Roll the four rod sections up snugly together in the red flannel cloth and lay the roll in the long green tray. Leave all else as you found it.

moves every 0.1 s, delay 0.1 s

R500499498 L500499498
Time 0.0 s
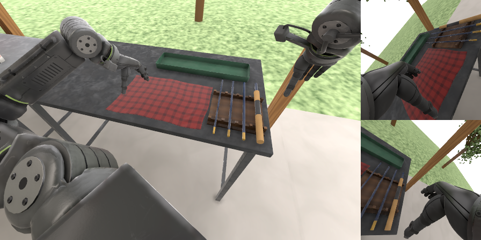C549 R576564335500600500565500576080t513490603i518589604m503590605r489590602l476588586e591512247 L464583361500600500435500424081t513510603i518411604m503410605r489410602l476412586e396568300 E540549

E490502
E465509
E431517
E400525
E382530
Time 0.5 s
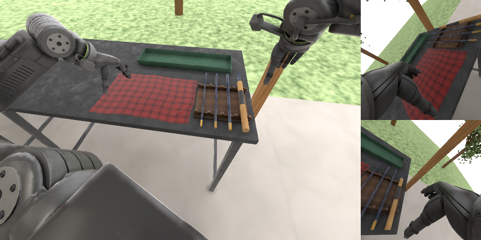C552 R559563346500600500552500586080t513490603i518589604m503590605r489590602l476588586e587511261 L444582354500600500448500414081t513510603i518411604m503410605r489410602l476412586e387568282 E531551

E382530
E401525
E435516
hold
hold
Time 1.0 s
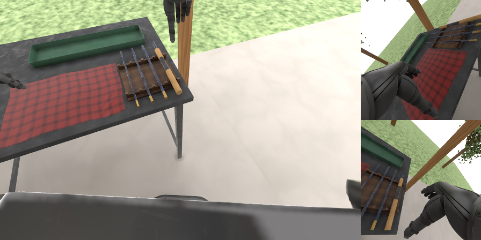C559 R496561360500600500503500600080t513490603i518589604m503590605r489590602l476588586e563509300 L393580311500600500497500400081t513510603i518411604m503410605r489410602l476412586e378565220 E502559

hold
hold
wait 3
R501497499 L501496499
R501492499e499493501 L501491499e500492501
R501484499e499485501 L501484499e500484500
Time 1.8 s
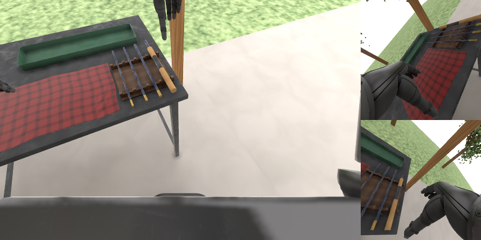C559 R493560360500600500500500600080t513490603i518589604m503590605r489590602l476588586e561509302 L391580308500600500500500400081t513510603i518411604m503410605r489410602l476412586e378565217 E500559

R501477499e499477501 L501477499e500476500
R502471499e499474500 L501472499e500473501
R501466499e499472499 L501466499e499472503
R501468499e499472499 L501467499e499472503
R501471498e499473500 L501470499e499472501
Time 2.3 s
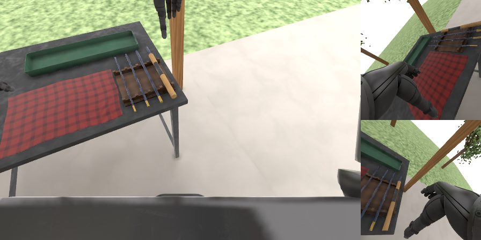C559 R493559361500600500500500600080t513490603i518589604m503590605r489590602l476588586e561510302 L391579308500600500500500400081t513510603i518411604m503410605r489410602l476412586e378566218 E500559

R501473498e499474500 L501473499e500473500
R501473499e499475500 L501473499e500473500
R501474499e499476501 L501474499e500475500
R501475499e499475501 L501474499e500474500
R502473499e499474501 L501473499e500473501
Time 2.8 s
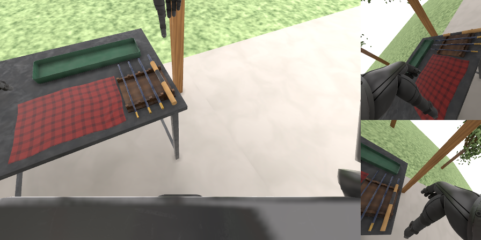C559 R493559360500600500500500600080t513490603i518589604m503590605r489590602l476588586e561510302 L391578308500600500500500400081t513510603i518411604m503410605r489410602l476412586e378566218 E500559

R502472499e499473500 L501472499e500473500
R502472498e499474500 L501472498e500473501
R501474498e499475500 L502474498e500474500
R501475498e499476501 L502475499e500475500
R501475499e499475501 L501475499e500474500
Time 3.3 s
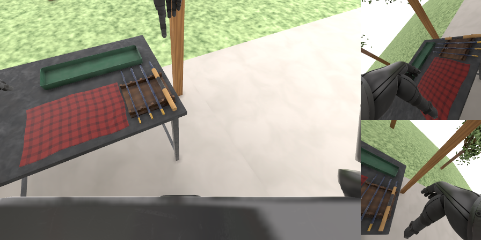C559 R493559360500600500500500600080t513490603i518589604m503590605r489590602l476588586e561510302 L391578308500600500500500400081t513510603i518411604m503410605r489410602l476412586e378566218 E500559

R501475499e499475501 L501474499e500473500
R501478499e499475501 L501477499e500474498
R501483498e499481501 L501483499e501479498
Re499489501
hold
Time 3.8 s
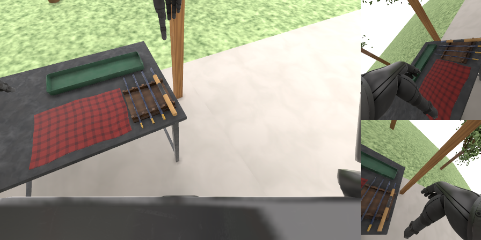C559 R493561360500600500500500600080t513490603i518589604m503590605r489590602l476588586e561509302 L390580308500600500500500400081t513510603i518411604m503410605r489410602l476412586e378566217 E500559

L502498499
hold
hold
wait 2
R501500498499501502500
R500505497497503507500
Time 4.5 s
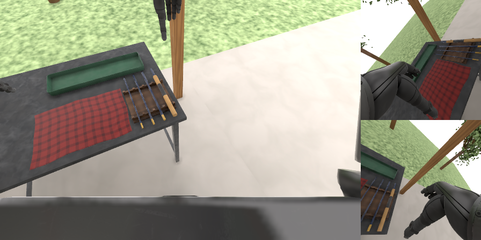C559 R493561360500600500500500600080t513490603i518589604m503590605r489590602l476588586e561509302 L391580308500600500500500400081t513510603i518411604m503410605r489410602l476412586e378565217 E500559

R498512495492508515500e510507504
R496519492486513524500e516511506
R495524489480520534500e523516507
R493526486473527542500e530522508
R493525485466536549500e536528508
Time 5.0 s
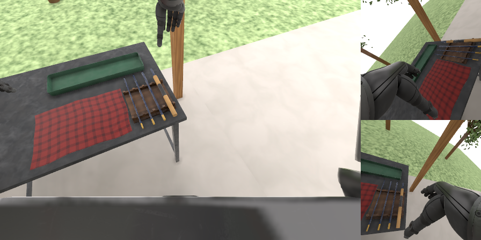C559 R490567358474596488512516598080t513490603i518589604m503590605r489590602l476588586e566513304 L391580308500600500500500400081t513510603i518411604m503410605r489410602l476412586e378565217 E500559

R495521487457544554500e541533506
R501516491449553558500e546539503
R510512499440561560500e549543499
R523511508431567561500e552546494
R538515516423571561500e553549488
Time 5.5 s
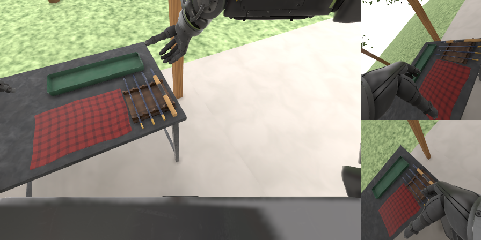C559 R486573354403523495520591537080t513490603i518589604m503590605r489590602l476588586e588530305 L391580308500600500500500400081t513510603i518411604m503410605r489410602l476412586e378565217 E500559

R555524523417574561500
R570536524414575561500
R584550520413576561500
R593564509415576561500
R598574495419576559500e542537458
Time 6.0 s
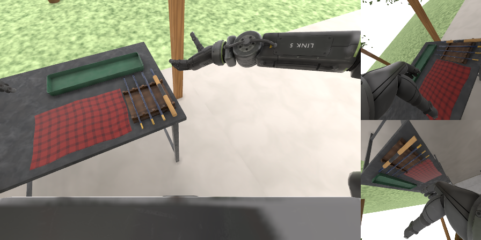C559 R510584366445498583432559457080t513490603i518589604m503590605r489590602l476588586e606546297 L390580308500600500500500400081t513510603i518411604m503410605r489410602l476412586e378565217 E500559

R597580479425576556500e537528456
R592579465433575552500e531522456
R584575453442573546500e527517457
R575567444450568539500e522512459
R564557441458563531500e518508463
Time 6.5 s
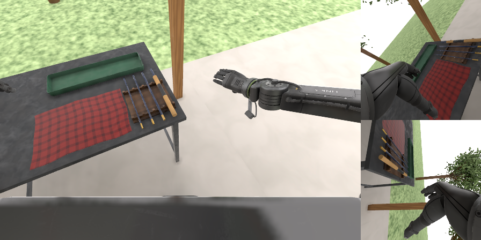C559 R552620357510579560417473549080t513490603i518589604m503590605r489590602l476588586e622559278 L390580308500600500500500400081t513510603i518411604m503410605r489410602l476412586e377565217 E500559

R552546442466555524500e514506467
R541536448473546517500e511503473
R530525458481535511500e506501482
R519516471487523507500
R510507485493512503500
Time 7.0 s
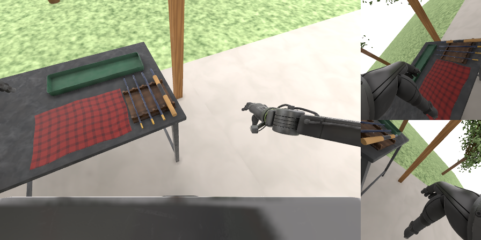C559 R574641332502600506489494599080t513490603i518589604m503590605r489590602l476588586e628562264 L390580308500600500500500400081t513510603i518411604m503410605r489410602l476412586e377565218 E500559

R503502494
hold
hold
L500499498
hold
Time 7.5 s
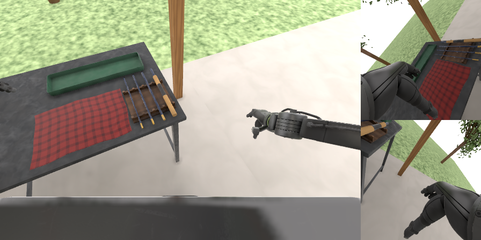C559 R577643328500600500499500600080t513490603i518589604m503590605r489590602l476588586e628562262 L390580308500600500500500400081t513510603i518411604m503410605r489410602l476412586e377565218 E500559

hold
R500499499
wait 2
B501500501
B506498510
R501499499 B516494524
B528491541
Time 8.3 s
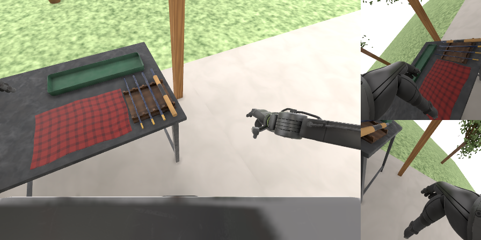C559 R577642328500600500499500600080t513490603i518589604m503590605r489590602l476588586e628562263 L390580308500600500500500400081t513510603i518411604m503410605r489410602l476412586e377565218 E500559

B538488555
B544486566
B548485571
B550486573
B548486570
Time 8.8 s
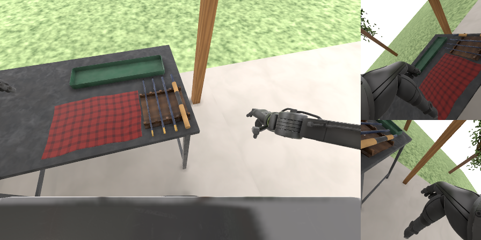C559 R577643328500600500499500600080t513490603i518589604m503590605r489590602l476588586e628561262 L390580308500600500500500400081t513510603i518411604m503410605r489410602l476412586e377565217 E500559

B542487563
B534489552
B525493538
B514496521
hold
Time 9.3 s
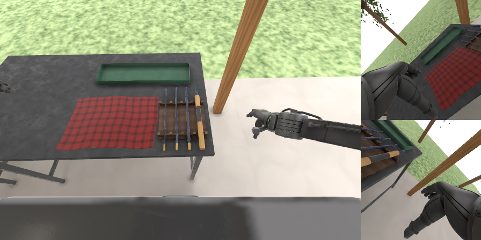C559 R577643327500600499499501600080t513490603i518589604m503590605r489590602l476588586e628561260 L390580307500600500500500400081t513510603i518411604m503410605r489410602l476412586e377565215 E500559

hold
hold
hold
hold
hold
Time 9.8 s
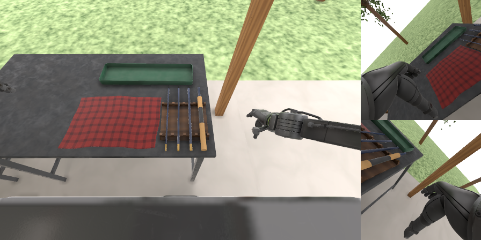C559 R577642328500600500499500600080t513490603i518589604m503590605r489590602l476588586e629561263 L390580308500600500500500400081t513510603i518411604m503410605r489410602l476412586e378565218 E500559

hold
hold
hold
Lm500501500
Li498500500m500513500r500507501l500501501
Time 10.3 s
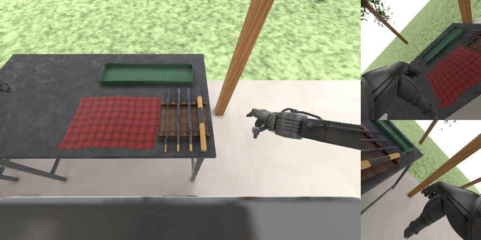C559 R577642328500600500499500600080t513490603i518589604m503590605r489590602l476588586e629561262 L390580308500600500500500400081t513510603i518411604m503410605r489410602l476412586e377565217 E500559

Li497500500m500540488r500532497l501517506
Li496500500m501547471r501553476l505544499
Li497500500m502536460r502547460l506553476
Lm502516469r501524458l504536460
Li499500500l501512466
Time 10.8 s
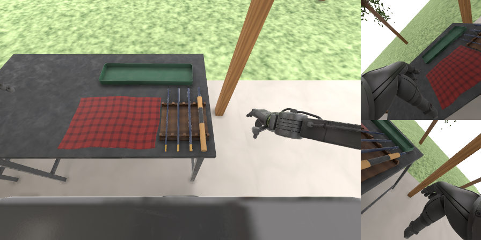C559 R577642328500600500499500600080t513490603i518589604m503590605r489590602l476588586e628561262 L390580308500600500500500400063t513510603i514411604m504459579r491461581l481455585e377565217 E500559

Lm500501495r500500493l500499485
Lr501500498l501500497
L500500499m500500499r501500498l501500498
L499502499500500499500r500500498
L498505499500499498500
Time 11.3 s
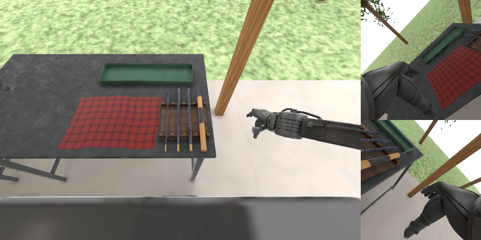C559 R577642328500600500499500600080t513490603i518589604m503590605r489590602l476588586e628561262 L390580308500600500500500400061t513511603i513411604m505463563r492467556l482467551e377565217 E500559

L496510499500499496500e502509498
L494516499500499494500e504516498
L492522499500499492500e505520498
L493529500500499489500e507525498
L495536501500499487500e509530499
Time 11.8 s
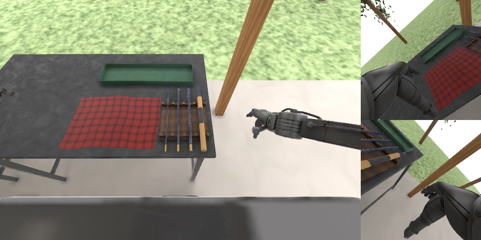C559 R577642328500600500499500600080t513490603i518589604m503590605r489590602l476588586e628561262 L388587309508600499501499400061t513511603i513411604m505463563r491467556l482467550e378569217 E500559

L500542504500500485500e511535502
L506548508500501484500e513539505
L514554513501503482500e515543510
L525558518502505481500e518546515
L538561524502507480500e522548522
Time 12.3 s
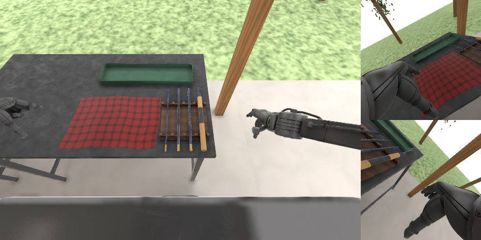C559 R577642328500600500499500600080t513490603i518589604m503590605r489590602l476588586e628561262 L391607312532595499499499400061t513511603i513411604m505463563r491467556l482467550e383584218 E500559

L554561530503510479500e525549530
L570559537503513479500e529548538
L586554541504516480500e532546546
L601545544505519482500e535541553
L614535544507522485500e537535559
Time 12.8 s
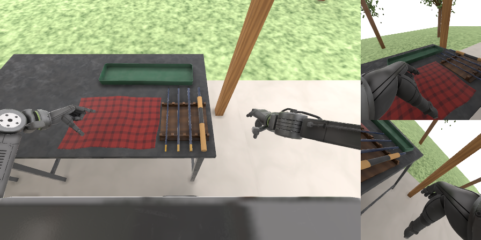C559 R577642328500600500499500600080t513490603i518589604m503590605r489590602l476588586e629561262 L419632327559581493482505402061t513511603i513411604m505463562r491467556l482467550e394605232 E500559

L624524541508526488500e539527565
L630515535510528491500e540518569
L631506526511530495500e542508571
L628500517512530499500e542499571
L620496509514531503500e542490569
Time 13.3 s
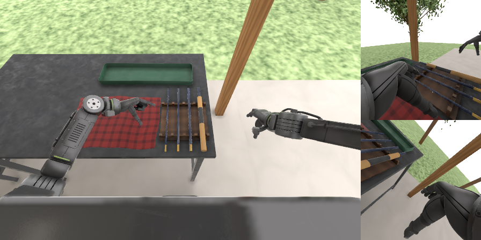C559 R577642327500600500499500600080t513490603i518589604m503590605r489590602l476588586e628561262 L478641343563574475442522422061t513511603i513411604m505463562r491467556l482467550e414616266 E500559

L609496501516530507500e541482566
L594497496517530510500e539475562
L579500494518528513500e537470556
L563503494519526515500e535467551
L548505496519523516500e532465544
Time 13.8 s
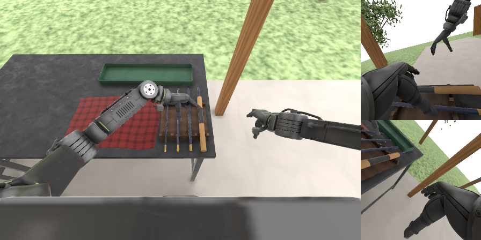C559 R577642327500600500499500600080t513490603i518589604m503590605r489590602l476588586e628561262 L515641342541586470414526457061t513511603i513411604m505463562r491467556l482467550e428608288 E500559

L534506499519521516500e528465536
L522507502518518516500e526466531
L514506505517515515500e523468525
L507505508515513513500e519471520
L502504509513510511500e516475516
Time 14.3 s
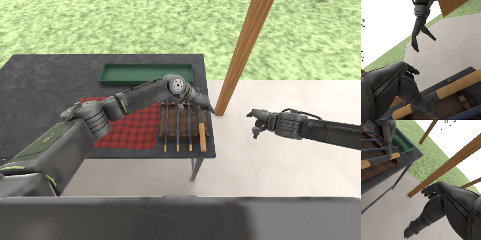C559 R577642327500600500499500600080t513490603i518589604m503590605r489590602l476588586e628561261 L527645343512599488401511489061t513511603i513411604m505463562r491467556l482467550e440594303 E500559

L499503508510508509500e513480512
L499501506507505507500e510486508
L499500504504503504500e507492505
L499499501502501502500
hold
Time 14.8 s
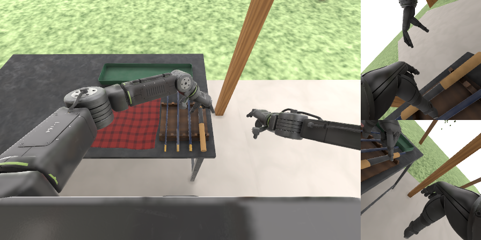C559 R577642327500600500499500600080t513490603i518589604m503590605r489590602l476588586e628561261 L527646347500600499400500499061t513511603i513411604m505463562r491467556l482467550e444585308 E500559

hold
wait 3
L498499498
hold
hold
L498499498
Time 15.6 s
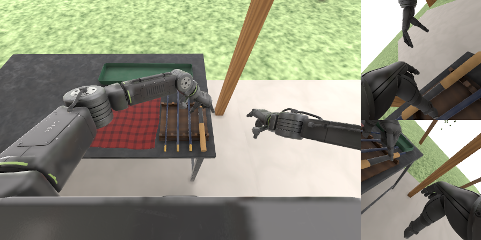C559 R577642327500600500499500600080t513490603i518589604m503590605r489590602l476588586e628561261 L527646347500600500400500499061t513511603i513411604m505463562r491467556l482467550e444585309 E500559

hold
hold
L499504498t500499500i500501500
L500509498t500494501i500506501
L500513498t500491499i500511497
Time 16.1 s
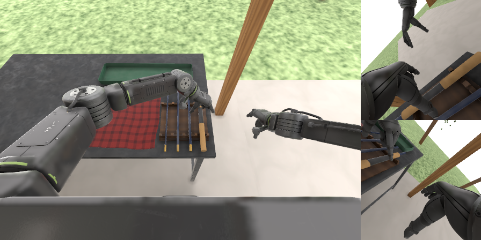C559 R577642327500600500499500600080t513490603i518589604m503590605r489590602l476588586e628561261 L527646347500600500400500499060t513510603i513412604m505463562r491467556l482467550e444585308 E500559

L500514498501501500500t500488495i500515490
L500514498t500487488i500513487
L500514498t500489488i500509490
L499513498t500494492i500503495
L499512498t500496496i500502499
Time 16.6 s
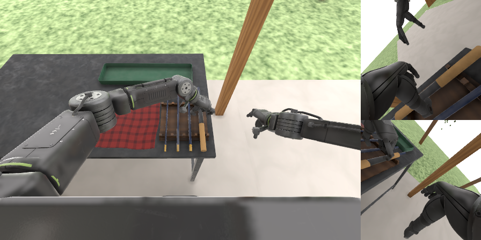C559 R577642327500600500499500600080t513490603i518589604m503590605r489590602l476588586e628561261 L528653346500600500400500500031t513492593i513432592m505463562r491467556l482467550e447589307 E500559

L499511498t499499500i500502499
L500511498t500494500i501508498m500500498r500499498l500500498
L499510499t500498499i500501500m499500500r500499500l500500499
L499509499i500498501m500500501l500501500
L499508499t500501499m500500501r500500501l500500501
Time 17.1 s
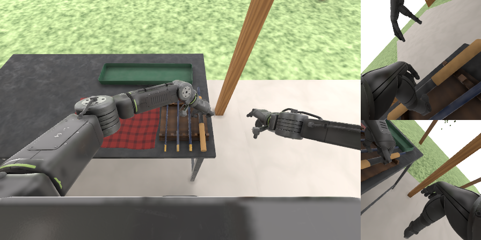C559 R577642327500600500499500600080t513490603i518589604m503590605r489590602l476588586e628561261 L528658346500600500400500500024t513487591i514437590m505463561r491466555l482467549e448591306 E500559

L499507499t500501500
L499507499
L499506499
L499505499
L499504499
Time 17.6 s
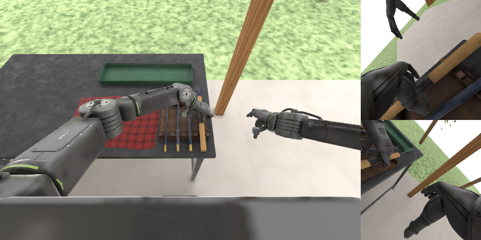C559 R577642327500600500499500600080t513490603i518589604m503590605r489590602l476588586e628561261 L528661346500600500400500500027t513488591i513433592m505463563r491466556l482467550e450593304 E500559

L499504499
L499503498
hold
hold
Lt500497500i500503500
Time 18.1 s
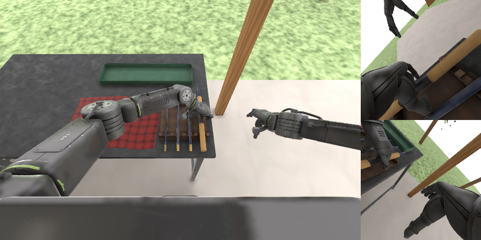C559 R577642327500600500499500600080t513490603i518589604m503590605r489590602l476588586e628561261 L528663347500600500400500500027t513488591i513433592m505463562r491466556l482467550e451594304 E500559

Lt500495500i500505500
hold
Lt501497500i501505500
Li501505500
Li501505500
Lt500498500i500505500
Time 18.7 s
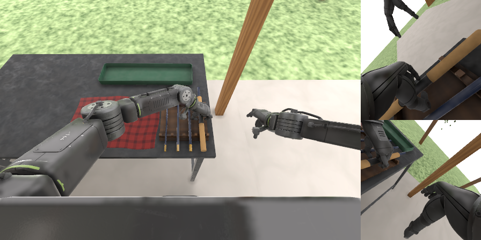C559 R577642327500600500499500600080t513490603i518589604m503590605r489590602l476588586e628561261 L528663347500600500400500500018t514482591i514441592m505463561r491466556l482467550e451594304 E500559

Lt500497500i500505500
Lt500496500i500505500
Lt501496500i501505500
Lt501496500i500500499
Lt500496500i500499500
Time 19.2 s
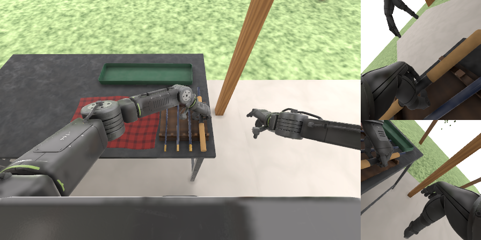C559 R577642327500600500499500600080t513490603i518589604m503590605r489590602l476588586e628561261 L528663346500600500400500500011t514479591i515446592m505464561r491466556l482467550e451594304 E500559

Lt500500499i500502499
Lt500499499i501505499r500500499
L499500499t500497498i501508497m500500498r500500497l501500498
Lt500494498i501508497m500500497
hold
Lt500493498i501508497m500500497r500500498l501500498
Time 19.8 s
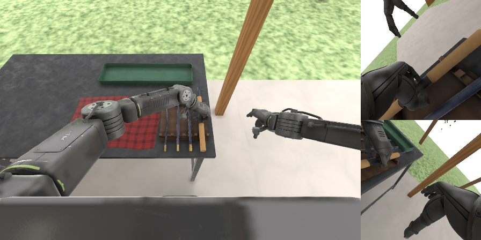C559 R577642327500600500499500600080t513490603i518589604m503590605r489590602l476588586e628561261 L528663347500600500400500500009t514477590i515448591m505463559r491466553l482467548e451594304 E500559

Lr500500498
Lm500500497r500500498l500500498
Lr500500498l500500498
hold
L499498498t501494497m500500498r500500498l500500498
L499491498
L497482499500499500500
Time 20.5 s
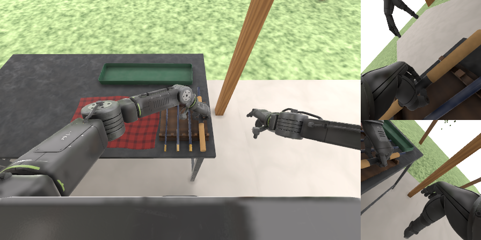C559 R577642327500600500499500600080t513490603i518589604m503590605r489590602l476588586e628561261 L528663346500600500400500500008t514476590i515448592m505463555r492466550l482467545e451594304 E500559

L490471500500496500500m500499499r500499498l500499499e478484507
L480465501500492500500e466480508
L466469502500486500500e455480505
L456478503500481500500e450485499
L450488504500478499500e450489493
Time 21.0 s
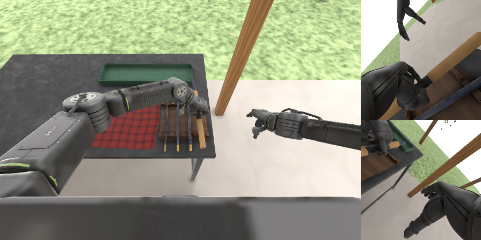C559 R576642327500600500499500600080t513490603i518589604m503590605r489590602l476588586e628561261 L522652347500600501400500492008t515476590i515448592m505462553r492466548l482466543e440588307 E500559

L448495503499477499500
L448498504499478500500
L449499504499478500500
L449500504500478500500
L448500504500477500500
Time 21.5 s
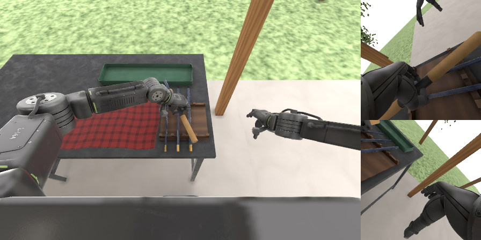C559 R577643327500600500499500600080t513490603i518589604m503590605r489590602l476588586e628561261 L501650349500600500408500460008t515476590i515448592m505462553r492466548l482466543e419584302 E500559

L448500504500477500500
L448499504500477500500
L449499504500478500500
L449499504500478500500e474496480
L449500504500477500500e476495480
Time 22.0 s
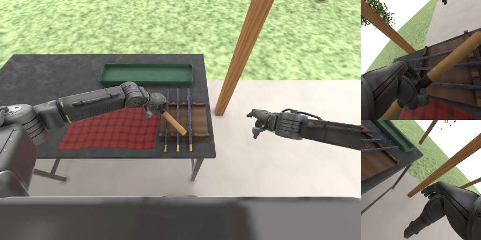C559 R577643327500600500499500600080t513490603i518589604m503590605r489590602l476588586e628561262 L479650352500600500428501431008t515476590i515448592m505462553r492466548l482466543e404584292 E500559

L449500504500477500500
L448500504500477501500
L449499504500478501500
L449499505500478501500
L449499505500477500500
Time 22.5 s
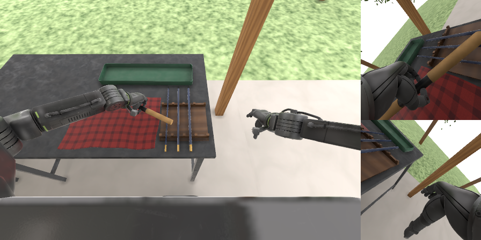C559 R577643327500600500499500600080t513490603i518589604m503590605r489590602l476588586e628561262 L457650354500600500455500411008t515476590i515448592m505462553r492466548l482466543e394582283 E500559

L449500505500477500500
L449501504500477500500
L450506504500478501500
L454511504501480500500
L467519502501486500500
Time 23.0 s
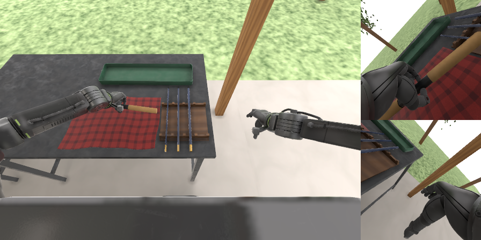C559 R577643327500600500499500600080t513490603i518589604m503590605r489590602l476588586e628561262 L434650356500600500487500401008t515476590i515448592m505462553r492466548l482466543e389581276 E500559

L481521501501491500500t499495498r500499499l500499499
L492517499500496501500e504505503
hold
hold
hold
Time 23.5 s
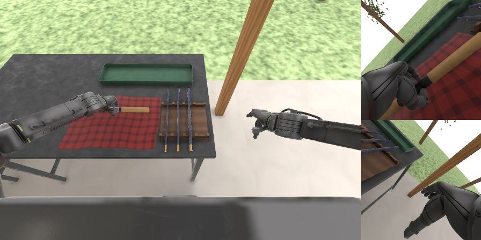C559 R577642327500600500499500600080t513490603i518589604m503590605r489590602l476588586e628561262 L425658357500600500501500400008t514476590i515447592m505462553r492465547l482465543e389583275 E500559

hold
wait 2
L501499500
hold
L501499500
hold
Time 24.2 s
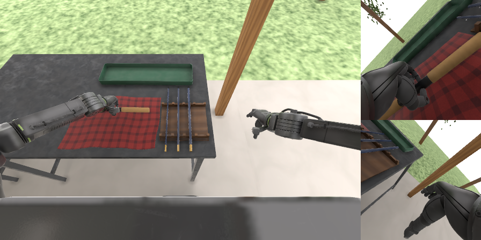C559 R577642327500600500499500600080t513490603i518589604m503590605r489590602l476588586e628561262 L426658358500600500501500400008t514476590i515447592m505462553r492465547l482465542e389583275 E500559

hold
L501506498
L501514497
L502519496
L501519497500500499500
L501517498
